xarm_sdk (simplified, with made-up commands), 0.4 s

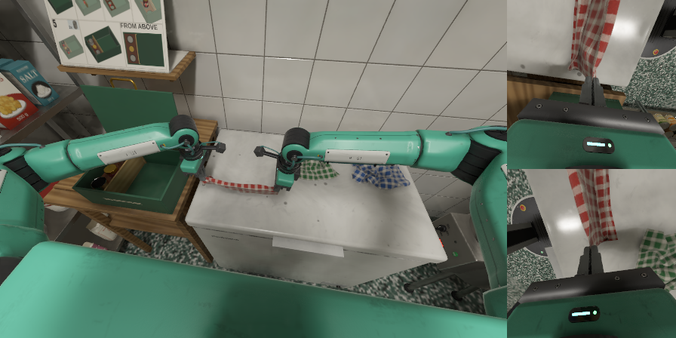R 492 -16 102, 0 14 -99, 100 1 0, 2. L 496 252 105, 0 -4 -100, -100 2 0, 2. Base. Head 9 52. Camera 130 13 655, 61 9 -79, 15 -99 0
right.set_servo_cartesian([491.8, -15.5, 102.3, -179.8, -8.0, 90.4])
right.set_gripper_position(16)
left.set_servo_cartesian([495.6, 251.9, 104.5, 180.0, -2.1, -90.9])
left.set_gripper_position(16)
base.move(0.0, 0.0, 0.0)
head.move(8.6, 51.6)

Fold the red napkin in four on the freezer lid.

right.set_servo_cartesian([529.9, -16.3, 152.6, -179.9, -8.0, 90.4])
right.set_gripper_position(26)
left.set_servo_cartesian([529.8, 251.8, 154.3, 180.0, -2.1, -90.8])
left.set_gripper_position(27)
base.move(0.0, -0.1, 0.0)
